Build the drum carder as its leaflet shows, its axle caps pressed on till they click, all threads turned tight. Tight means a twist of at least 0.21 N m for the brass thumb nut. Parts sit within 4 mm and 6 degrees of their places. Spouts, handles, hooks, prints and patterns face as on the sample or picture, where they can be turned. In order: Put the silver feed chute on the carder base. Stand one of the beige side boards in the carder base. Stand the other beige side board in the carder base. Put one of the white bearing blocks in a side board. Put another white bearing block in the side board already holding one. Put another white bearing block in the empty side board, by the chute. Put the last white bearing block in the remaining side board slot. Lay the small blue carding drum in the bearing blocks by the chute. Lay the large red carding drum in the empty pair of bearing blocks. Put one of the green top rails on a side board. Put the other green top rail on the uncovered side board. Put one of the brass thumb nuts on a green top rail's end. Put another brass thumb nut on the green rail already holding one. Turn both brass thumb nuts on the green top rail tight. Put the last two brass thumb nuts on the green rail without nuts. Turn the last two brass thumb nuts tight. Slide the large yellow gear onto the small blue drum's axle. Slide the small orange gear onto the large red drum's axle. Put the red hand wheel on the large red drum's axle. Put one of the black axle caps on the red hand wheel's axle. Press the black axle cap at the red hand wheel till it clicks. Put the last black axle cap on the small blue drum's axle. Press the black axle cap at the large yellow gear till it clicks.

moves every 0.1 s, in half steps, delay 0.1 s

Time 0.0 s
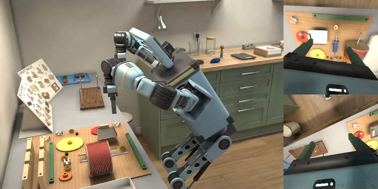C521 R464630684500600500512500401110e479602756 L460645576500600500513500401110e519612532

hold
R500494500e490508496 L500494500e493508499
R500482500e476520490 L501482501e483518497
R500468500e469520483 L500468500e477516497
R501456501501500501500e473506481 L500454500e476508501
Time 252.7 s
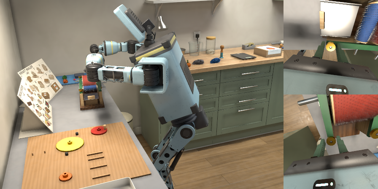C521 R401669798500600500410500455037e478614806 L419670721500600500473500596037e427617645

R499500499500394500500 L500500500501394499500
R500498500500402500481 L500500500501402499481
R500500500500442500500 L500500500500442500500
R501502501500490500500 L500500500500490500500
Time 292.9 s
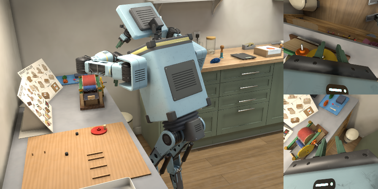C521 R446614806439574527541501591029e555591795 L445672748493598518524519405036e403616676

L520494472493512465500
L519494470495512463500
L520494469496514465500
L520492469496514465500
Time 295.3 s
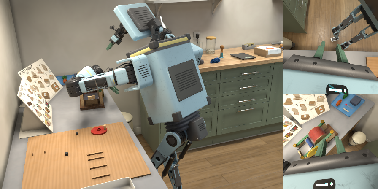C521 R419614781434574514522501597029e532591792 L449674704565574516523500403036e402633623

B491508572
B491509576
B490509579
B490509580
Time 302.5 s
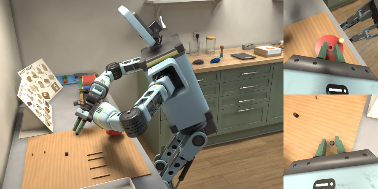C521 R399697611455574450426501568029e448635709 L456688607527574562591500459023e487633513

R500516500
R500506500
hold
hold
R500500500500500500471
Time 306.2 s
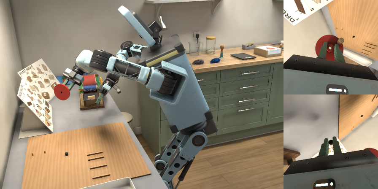C521 R421678670454567441545461420015e469611770 L384639621451561438586543473023e447587589

R499498499546434558500e500500500 L501498499500500500500
R500500500536448545500e500498500
R501500501518474521500
R500498500
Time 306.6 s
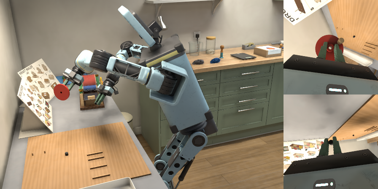C521 R421678670454567441578499438015e469610769 L384638621450561438586543473023e447586589

L500502500
R500500500500500500500
B500500498
R500500500 B500499491
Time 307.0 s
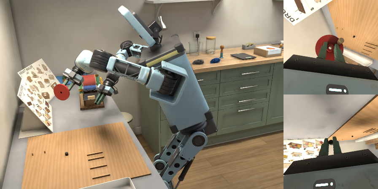C521 R421678670454567441578499438015e469609769 L384639621450561438586543473023e447586589

B501499482
B502499472
B502498463
B502497454
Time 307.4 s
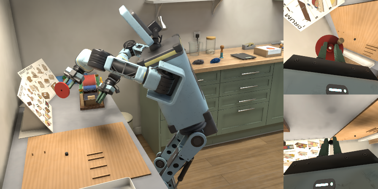C521 R422678679450567445573499432015e478609775 L382639634446561442584542466023e442586597

B503497447
B503497440
B504497433
L500500500 B504496428
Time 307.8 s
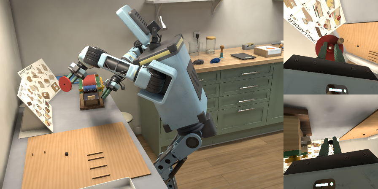C521 R430678704440567456558499418015e500610786 L381639668435561454575542450023e433586617

B504496424
B504495421
B504495418
B504496417
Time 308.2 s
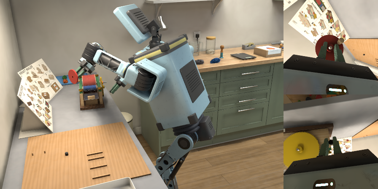C521 R443678728432567470539498408015e532610793 L387639703427561468563542435023e427586645

B504496418
B504496420
B504496423
B504496426
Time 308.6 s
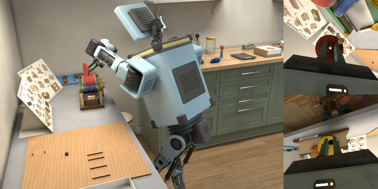C521 R463678751427567487516498401015e565610793 L403639740422561487546542422023e428586674

B504496431
B503496437
B503497444
B503497451
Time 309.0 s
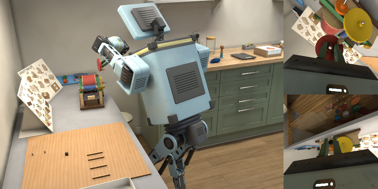C521 R485678767426567502495498400015e591610787 L424639769421561504529542414023e434586697

B502498459
B501498468
B501499477
B501500487
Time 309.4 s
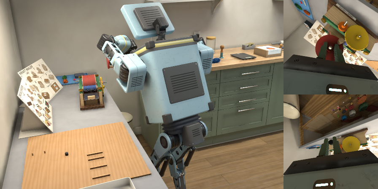C521 R495678772426567509487498401015e605610782 L434639779421561510521542412023e439586708

hold
hold
hold
hold
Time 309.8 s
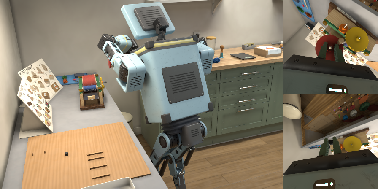C521 R495678772426567509486499401015e605609782 L434639779421561511521543412023e439586709

hold
hold
L504526501
L510556501
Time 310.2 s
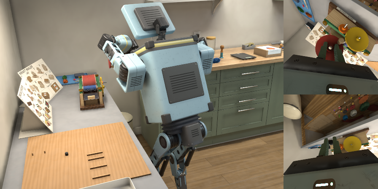C521 R495678772426567509486499401015e605609782 L435641779421561511521543412023e439587710

L514582503
L516590504
L516596504500502500500
L511596503
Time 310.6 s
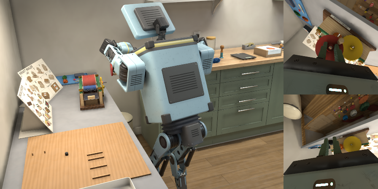C521 R495678772426567509486498401015e605609782 L438662780421561511520542412023e441598714

L499592499
L487584496
L476558493
L470532493
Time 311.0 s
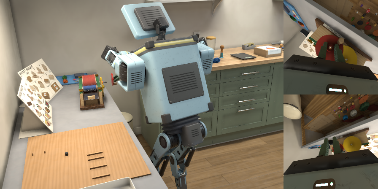C521 R495678772426567509486498401015e605610782 L435677779422561511520542412023e441608716

L472512494
L477504494
L486500497
L493498499
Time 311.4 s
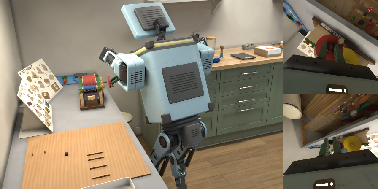C521 R495678772426567509486498401015e605609782 L431679778422561512520542412023e438608714

hold
hold
hold
L501498499501502501500
L501494499504502501500
